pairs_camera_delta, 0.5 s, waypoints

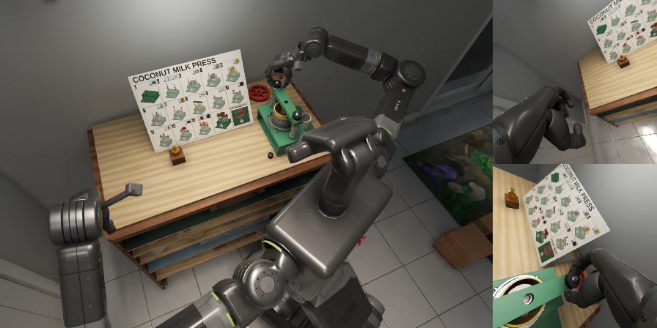R 119 -306 1126, -1 55 83, -90 -36 23, 35, tips 15 21 124, 24 72 126, 6 72 126, -10 39 62, -21 38 57. L -328 125 701, -1 56 83, 59 68 -45, 21, tips 17 -22 107, 17 -72 108, 6 -43 74, -10 -40 66, -22 -39 60. Base. Camera 977, 1 -55 -83

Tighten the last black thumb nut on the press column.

R: position x=+0 y=-2 z=+2 rotation rx=+0.7 ry=-31.3 rz=-46.9 grip=+1 thumb thumb_x=+0 thumb_y=+0 thumb_z=+0 middle middle_x=+0 middle_y=-1 middle_z=+0 ring ring_x=+0 ring_y=+0 ring_z=+2 little little_x=+0 little_y=+1 little_z=+2 | L: position x=+0 y=+0 z=+0 rotation rx=-0.1 ry=+0.0 rz=+0.0 grip=+1 thumb thumb_x=+0 thumb_y=+0 thumb_z=+0 index index_x=+0 index_y=+0 index_z=+0 middle middle_x=+0 middle_y=+0 middle_z=+0 ring ring_x=+0 ring_y=+0 ring_z=+0 little little_x=+0 little_y=+0 little_z=+0 | base forward=+0 left=+0 turn_left=+0.0
